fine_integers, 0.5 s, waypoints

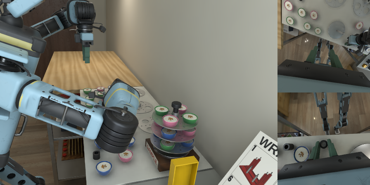R 323 -139 26, -57 1 -82, 2 100 0, 25. L 363 78 276, -1 0 -100, -6 -100 0, 40. Camera 139 -879 507, 43 82 -37, 89 -45 5
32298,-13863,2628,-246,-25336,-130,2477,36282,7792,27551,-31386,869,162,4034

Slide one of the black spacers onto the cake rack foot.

33663,-12003,8867,-543,-25282,-228,49,43820,11703,22738,-28353,11929,1911,4034
